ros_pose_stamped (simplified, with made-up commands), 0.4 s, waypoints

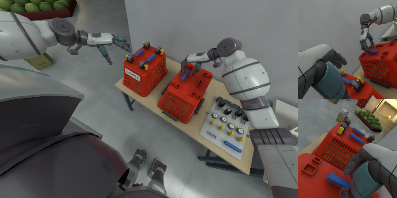R 679 26 295, -2 4 -100, 16 99 4, 36, tips 22 30 153, 30 87 155, 6 86 154. L 481 430 417, 31 -29 -91, -68 60 -42, 119, tips 21 14 152, 30 -130 154, 6 -130 154. Base. Camera 108 31 809, 43 23 -87, 47 -88 0
right_pose: {position: {x: 0.6787, y: 0.0263, z: 0.2948}, orientation: {x: -0.082, y: -0.996, z: -0.020, w: 0.010}}
right_gripper: {position: 0.0358}
right_thumb: {thumb_x: 0.0218, thumb_y: 0.0301, thumb_z: 0.1528}
right_index: {index_x: 0.0299, index_y: 0.0866, index_z: 0.1546}
right_middle: {middle_x: 0.0057, middle_y: 0.0860, middle_z: 0.1545}
left_pose: {position: {x: 0.4814, y: 0.4303, z: 0.4171}, orientation: {x: -0.400, y: 0.890, z: -0.201, w: 0.083}}
left_gripper: {position: 0.1190}
left_thumb: {thumb_x: 0.0213, thumb_y: 0.0136, thumb_z: 0.1519}
left_index: {index_x: 0.0299, index_y: -0.1296, index_z: 0.1536}
left_middle: {middle_x: 0.0058, middle_y: -0.1301, middle_z: 0.1545}
base: {forward: 0.0000, left: 0.0000, turn_left: 0.000}

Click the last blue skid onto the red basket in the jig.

right_pose: {position: {x: 0.6195, y: -0.0918, z: 0.2990}, orientation: {x: -0.237, y: -0.971, z: -0.016, w: 0.011}}
right_gripper: {position: 0.0354}
right_thumb: {thumb_x: 0.0218, thumb_y: 0.0305, thumb_z: 0.1529}
right_index: {index_x: 0.0298, index_y: 0.0866, index_z: 0.1545}
right_middle: {middle_x: 0.0058, middle_y: 0.0862, middle_z: 0.1544}
left_pose: {position: {x: 0.4812, y: 0.4298, z: 0.4170}, orientation: {x: -0.400, y: 0.891, z: -0.201, w: 0.083}}
left_middle: {middle_x: 0.0057, middle_y: -0.1301, middle_z: 0.1545}
base: {forward: 0.0000, left: -0.0001, turn_left: 0.000}
